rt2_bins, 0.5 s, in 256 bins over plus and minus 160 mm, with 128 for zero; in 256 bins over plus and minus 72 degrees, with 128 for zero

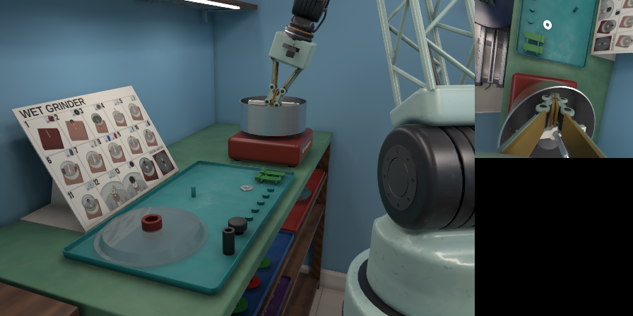R 466 -631 179, 33 0 -94, 94 3 33, 0. Base. Camera 118 536 408, 35 -88 -31, -93 -37 0

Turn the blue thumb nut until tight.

0 131 129 136 128 128 128 254 128 128 128
